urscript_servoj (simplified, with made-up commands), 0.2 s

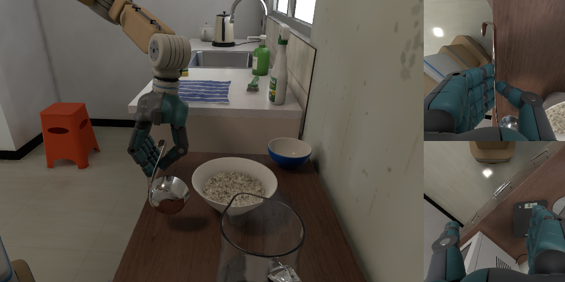R joints 63 -11 46 3 -104 -64, 629 28 1053, 0 0 -100, 0 100 0, 156, tips 0 -96 181, 43 93 184, 14 93 184, -14 93 184, -43 93 184. L joints -24 61 108 66 -79 -127, 236 485 899, -7 -16 -99, 69 71 -16, 0, tips 0 16 179, 43 -8 182, 14 -8 182, -14 -8 182, -43 -8 182. Torso joints 676. Camera 799 159 1274, -66 60 -45, 67 74 1
right: servoj([1.0951, -0.1888, 0.8099, 0.0574, -1.8232, -1.1214])
right: rq_move(0)
right: set_thumb([0.000, -0.096, 0.181])
right: set_index([0.043, 0.093, 0.184])
right: set_middle([0.014, 0.093, 0.184])
right: set_ring([-0.014, 0.093, 0.184])
right: set_little([-0.043, 0.093, 0.184])
left: servoj([-0.4168, 1.0580, 1.8927, 1.1577, -1.3818, -2.2104])
left: rq_move(255)
left: set_thumb([0.000, 0.016, 0.179])
left: set_index([0.043, -0.008, 0.182])
left: set_middle([0.014, -0.008, 0.182])
left: set_ring([-0.014, -0.008, 0.182])
left: set_little([-0.043, -0.008, 0.182])
set_torso([0.676])

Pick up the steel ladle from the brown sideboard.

right: servoj([1.0938, -0.1894, 0.8128, 0.0568, -1.8246, -1.1214])
left: servoj([-0.3627, 1.1112, 1.8279, 1.3725, -1.4034, -2.1983])
left: set_thumb([0.000, -0.002, 0.171])
left: set_index([0.043, -0.002, 0.180])
left: set_middle([0.014, -0.002, 0.180])
left: set_ring([-0.014, -0.002, 0.180])
left: set_little([-0.043, -0.001, 0.180])
